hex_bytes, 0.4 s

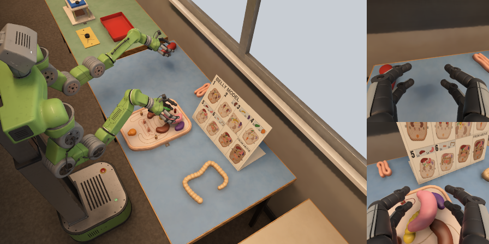R -53 1197 982, 77 63 13, 16 0 -99, 70, tips 18 -43 147, 18 43 147, -18 42 147, -18 -42 147. L -97 1174 1491, 77 59 25, 31 0 -95, 66, tips 18 41 147, 18 -41 147, -18 -38 147, -18 37 147. Base. Camera 1316, 0 79 61, 100 0 0

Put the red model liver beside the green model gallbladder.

8497FF7C58008008006FC80080080080080080080080080080080080080080080080080080079E800800800800800800800800800800800800800800800
